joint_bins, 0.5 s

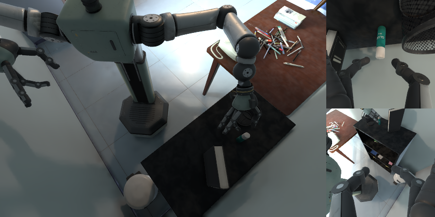R joints 156 50 -114 115 -26 52 -152, 409 -27 401, 6 75 -66, 100 -9 -1, 46, tips 0 -33 145, 23 103 129, 0 31 147, -23 103 129. L joints 101 115 -83 113 -63 -10 14, 433 662 118, 67 23 -70, -33 94 0, 46, tips 0 33 145, 23 -103 129, 0 -30 146, -23 -103 129. Torso joints 809. Camera 667 372 793, -39 -9 -92, -10 99 -6

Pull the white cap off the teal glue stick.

129 128 129 127 128 129 129 94 128 128 128 128 128 128 128 128 128 128 128 128 127 116 114 114 143 124 124 65 128 124 128 128 129 128 128 134 128 128 129 128 126
